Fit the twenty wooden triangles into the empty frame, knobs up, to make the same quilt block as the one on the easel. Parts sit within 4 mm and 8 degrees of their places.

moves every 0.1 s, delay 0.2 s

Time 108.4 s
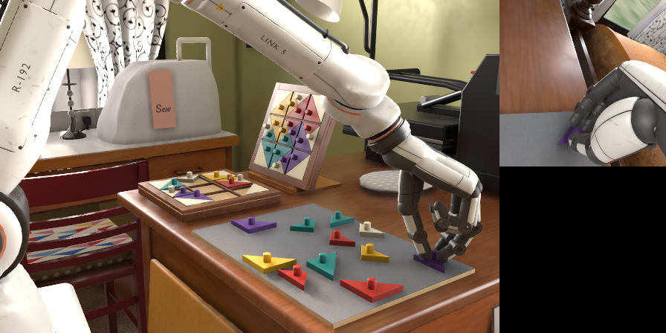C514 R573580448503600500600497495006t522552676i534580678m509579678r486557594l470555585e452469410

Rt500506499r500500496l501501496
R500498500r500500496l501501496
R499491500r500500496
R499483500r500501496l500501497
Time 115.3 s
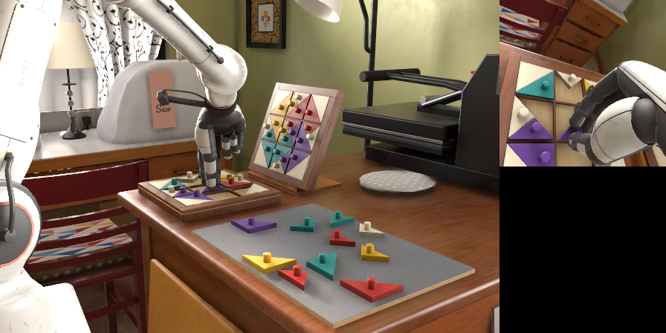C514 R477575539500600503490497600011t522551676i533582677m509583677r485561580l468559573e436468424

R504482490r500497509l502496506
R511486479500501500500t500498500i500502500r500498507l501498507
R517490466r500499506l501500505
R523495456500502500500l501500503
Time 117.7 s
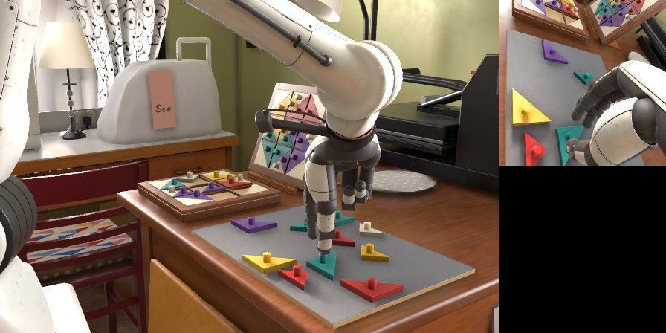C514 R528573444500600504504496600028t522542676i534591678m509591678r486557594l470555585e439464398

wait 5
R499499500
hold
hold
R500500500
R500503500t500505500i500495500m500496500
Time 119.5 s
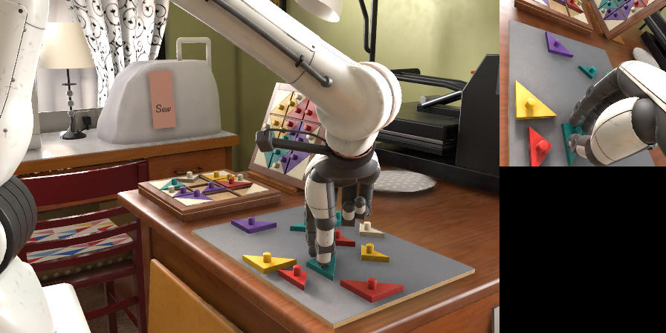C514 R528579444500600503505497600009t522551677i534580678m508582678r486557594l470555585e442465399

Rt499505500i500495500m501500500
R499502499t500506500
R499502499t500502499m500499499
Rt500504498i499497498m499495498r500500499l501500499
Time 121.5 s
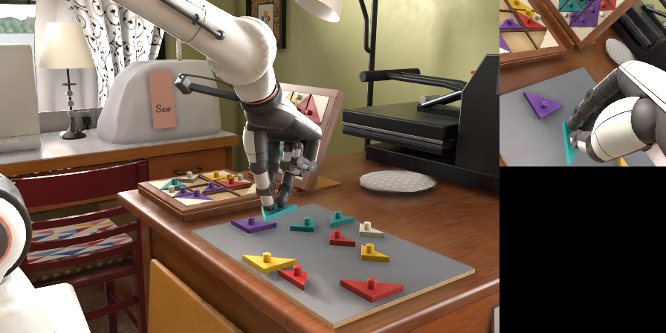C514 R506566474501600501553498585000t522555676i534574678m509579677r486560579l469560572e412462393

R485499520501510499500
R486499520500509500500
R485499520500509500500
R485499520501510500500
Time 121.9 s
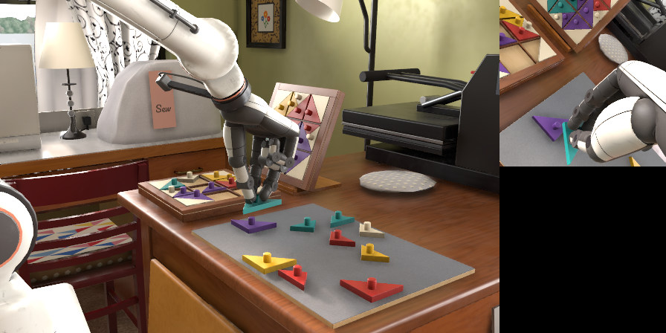C514 R500566484502600501565498576000t522555676i534574678m509579677r486560579l469560572e411462390

R485499520501510500500
R486499520501510500500
R486499520501510500500
R485500520500510500500
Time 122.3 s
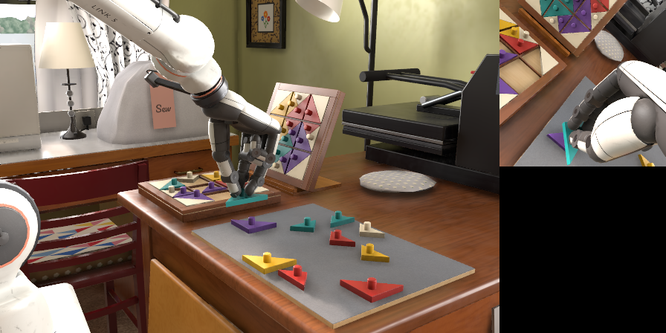C514 R493565493502600502576497565000t522555676i534574678m509579677r486560579l469560572e413462390

R481500526500513500500
R477499533500516500500
R473499538500518500500
R469500544500521500500
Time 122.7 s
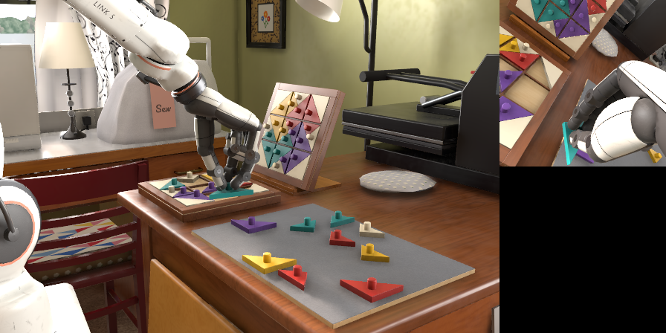C514 R485566505502600501587497549000t522555676i534574678m509579677r486560579l469560572e418461396

R466502548501523500500
R465504549500523500500
R467505547500522501500
R472506539500519501500
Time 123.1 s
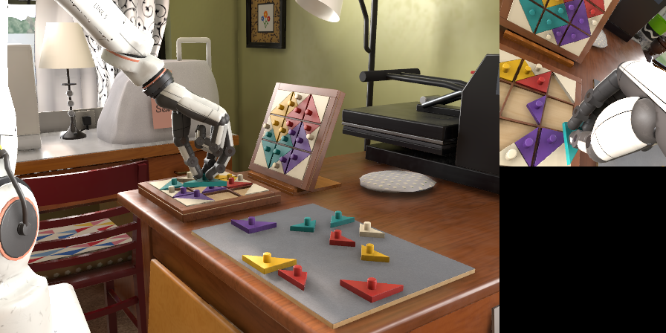C514 R470566525504600501598496518000t522555676i534574678m509579677r486560579l469560572e421464418

R479506528500514501500
R488505515500508501500
R495503507501503501500
hold
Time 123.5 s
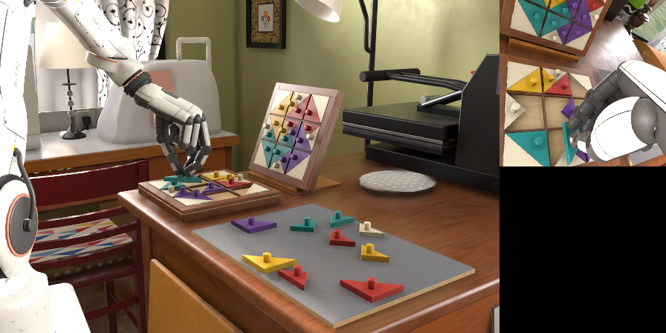C514 R461569538504600499600496496000t522555676i534574678m509579677r486560579l469560572e420471437

hold
hold
R500499499
hold
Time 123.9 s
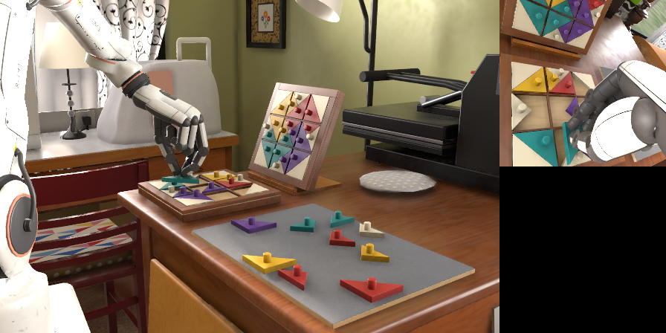C514 R460569539503600500600497495000t522555676i534574678m509579677r486560579l469560572e420471437

R501499499
R501499498500501500500
hold
R500499499
Rt500509497m500495498r500501500
R500500499500499500500
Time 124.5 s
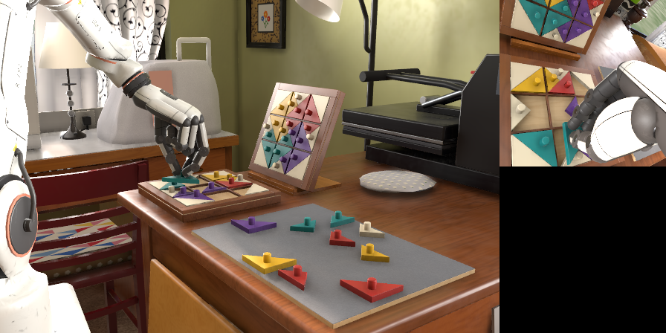C514 R460569539503600500600497494000t522555676i534574678m509579677r486560579l469560572e420471437

R499501500500498499500
R498503501500497499500
R498504501501497498500
R498505501501497498500
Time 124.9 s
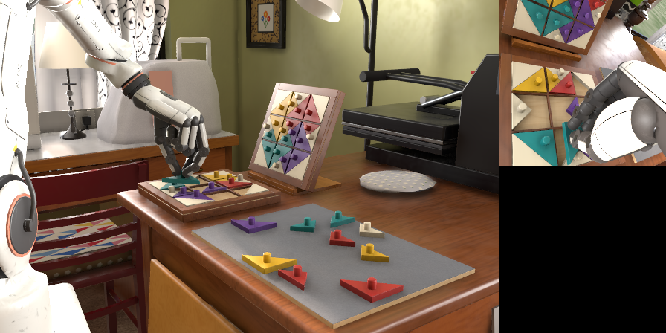C514 R460570539504600500600496497000t522555676i534574678m509579678r486561580l469560572e420471437

R497504501501496498500
R498504500
R499504499501499499500
R500505500
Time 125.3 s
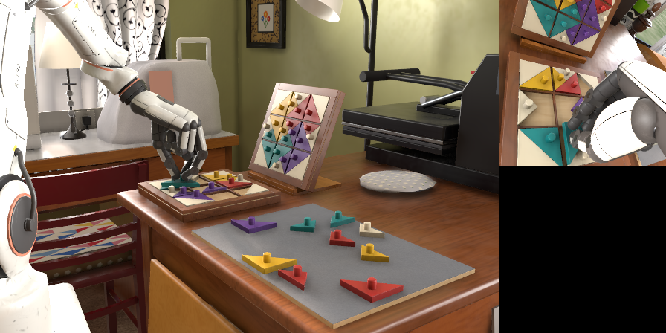C514 R459572540506600501600494501000t522555676i534574678m509579678r486561580l469560572e419471437

R500505499
R501503497501500499500
R502501496501500498500
hold
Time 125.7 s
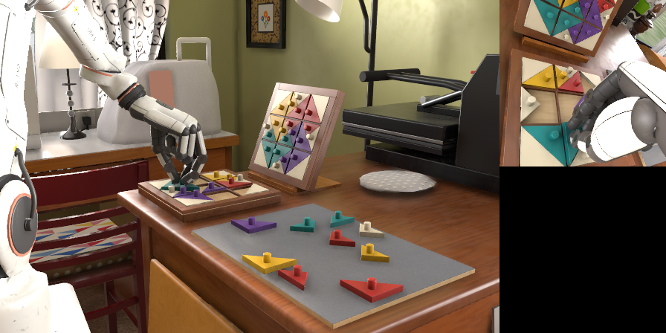C514 R460575540507600502600492502000t522555676i534574678m509579678r486561580l469560572e419471437

R500501499500500499500
R498500499
R496500498
R496499498
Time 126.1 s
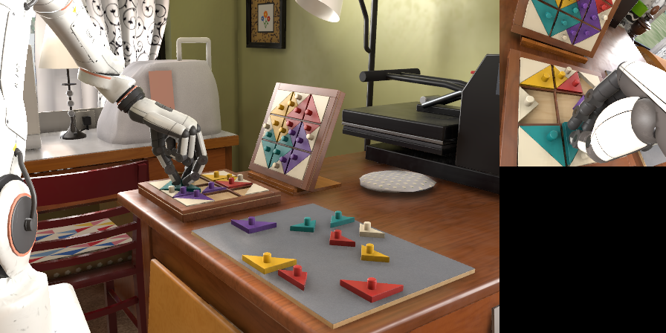C514 R460575539509600502600491502000t522555676i534574678m509579678r486561580l469560572e419471437

R498501499499500503500
R501502500498500505500
R503503501498500505500
R503502501499500503500
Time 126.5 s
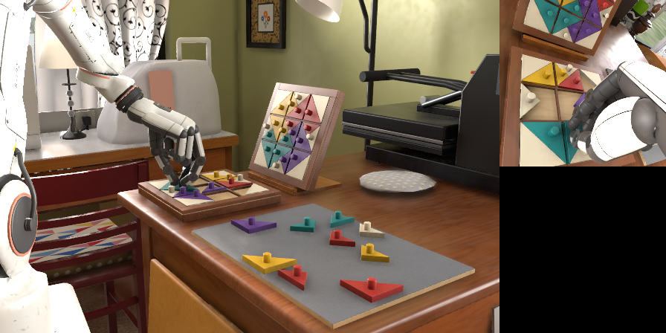C514 R459576539506600501600494502000t522556676i534574678m509579678r486561580l469560572e419472438

R502501500500500502500
hold
hold
Rt499506498i499498499m500496498
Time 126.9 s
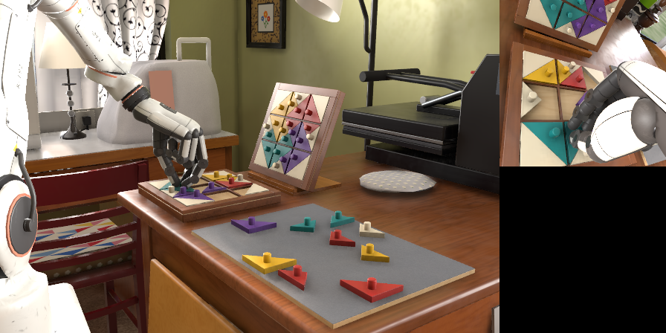C514 R459577540502600500600498502000t521555676i534574678m509579678r486561580l469560572e420472438

R500499499t500502500i500499500m500499500
Rt500499500i500501500m500501500
R500498499t500499500i500501500m500502500
Rt500498500i500502500m500502500
R500496499t500498500i500503500m500502500
R500491499t500494500i501512501m500506500r500499502l500499502
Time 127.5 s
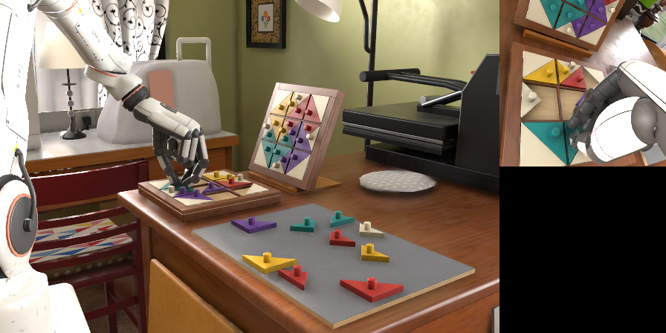C514 R459576540502600500600498502004t521553677i534576678m509582678r486561580l469560572e420472438

R500485499t500489500i500516501m500512500r500496505l501497504
R502482496i500512500m500508500r500497509l501497508
R505483490500501500500i499505499r500499506l501499504
R511487477500504500500r500500503l500500502
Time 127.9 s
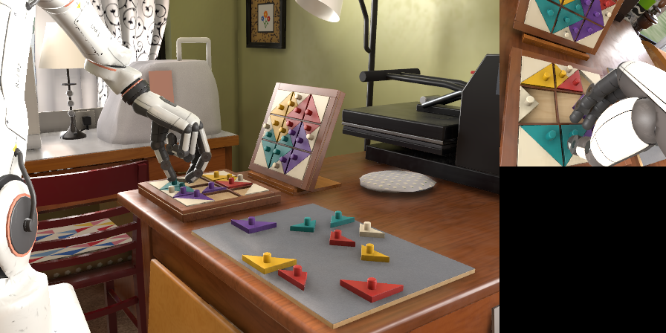C514 R460571539502600500600498502027t521543677i534591679m509592678r486557585l469557577e420471436

R518491466500506499500r500500503l500500502
R524495456500508500500
R526498450499509500500r500500503l501500502
R527499448499510500500r500500503l501500502
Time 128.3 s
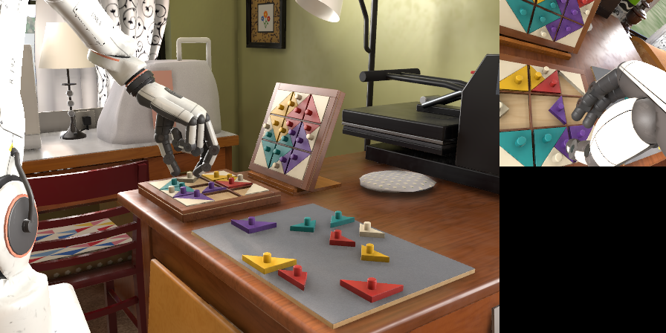C514 R467567526503600501600497494029t521542677i533592678m509592678r486558590l469557581e421466426

R527500448499510499500l501500502
R527500448499510499500r500500502l500500502
R527500448499509500500l500499502
R528499447499510500500
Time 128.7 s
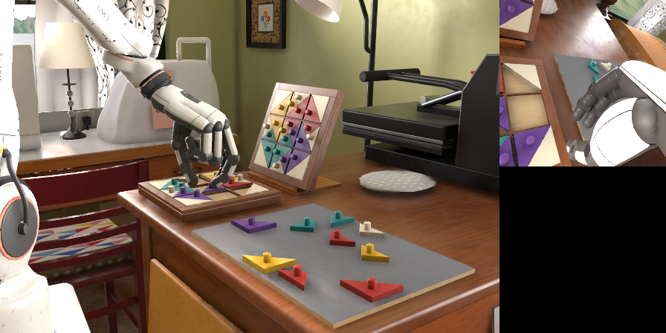C514 R479567504503600500598498479029t521542677i533592678m509592678r486557593l470556583e421463412

R528499448499510499500
R528500448498510499500
R527500448498510499500
R527500447499510499500
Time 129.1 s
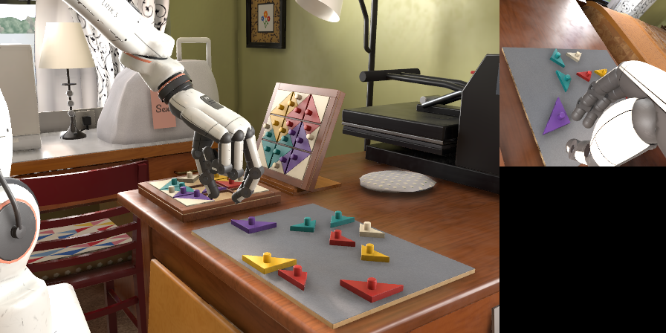C514 R491567481502600500594498466029t521542677i533592678m509592678r486557594l469555585e419461400

R528500448499510499500
R528501449498510499500
R528503448498510499500
R527506449499509499500
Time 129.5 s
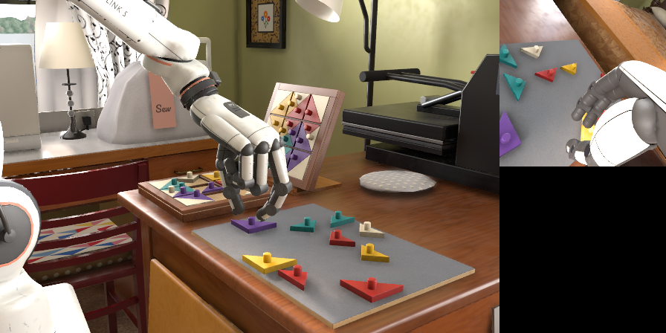C514 R503567459502600500588498452029t521542677i533592678m509592678r486557594l469555585e415461393

R526508451499509499500
R522509458498508499500
R517508469498506499500
R510507481
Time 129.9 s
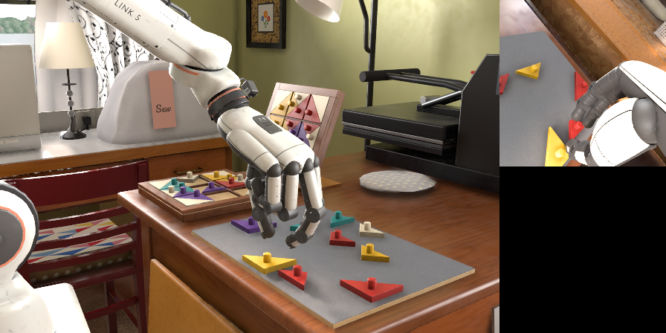C514 R514571438501600499581499442029t521542677i533592678m509592678r486557594l469555585e413462392

R505505490499502498500
hold
R501500499
hold
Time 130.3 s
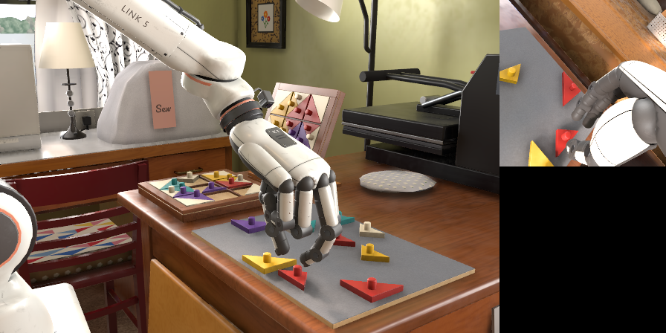C514 R516573433502600499579497439029t521542677i533592678m509592678r486557594l469555585e413462393

hold
R500505503t500503500i500498500m500497500
R500510505t500505500i500496500m500495500
R500512504i500496500m500495500
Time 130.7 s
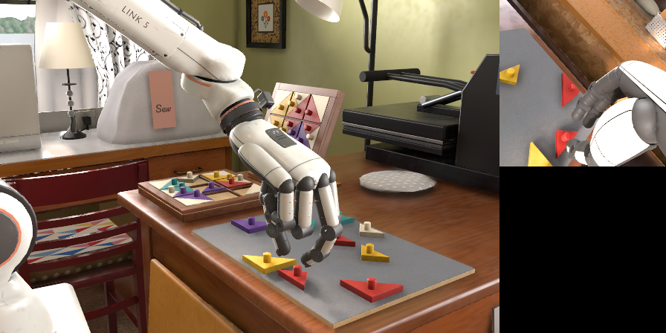C514 R517574433503600498579497439028t521542677i533591678m509591678r486557594l469555585e414461394

R500512502t500504500i500495500m500495500
R500510501t500504500i500495500m500495500
R500506500t500504500i500495500m500495500
R500503499t500504500i500495500m500495500
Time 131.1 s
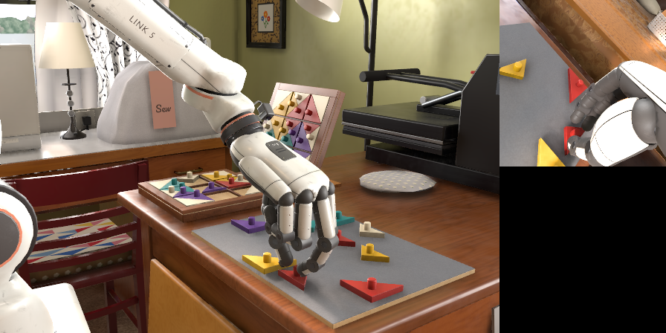C514 R517579435502600498579497439015t521548677i533585678m509584678r486557594l469555585e418461396

Rt500504500i500495500m500495500
Rt500505500i500495500m500495500
R500502499t500505500i500495500m500501500
Rt500500499i500495500
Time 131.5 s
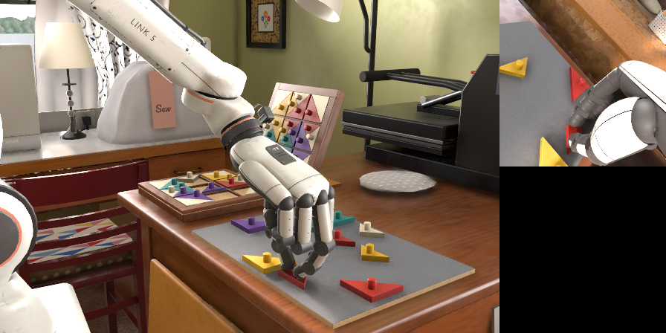C514 R517579435503600498579497439005t521552677i534579678m509579679r486557594l469555585e418461396

Rt500503498i500499499m500496498r500500499
Rt501507498i499499499m500493498r500500497l501500498
Rt501511497i499498498m500492497r500500496l501501496
R500500499r500500496
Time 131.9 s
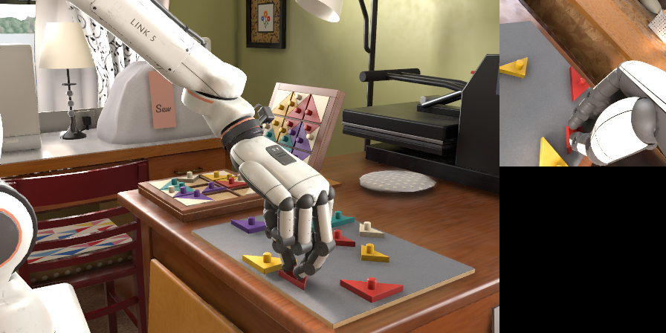C514 R517579435503600498579497439003t521553676i533576678m509579678r486557593l470555584e418461396

R500493499r500500496l501501496
R500484500r500500496l501501497
R499477502500498500500r500501496l501501497
R497477506500495501500r500501496l500501497
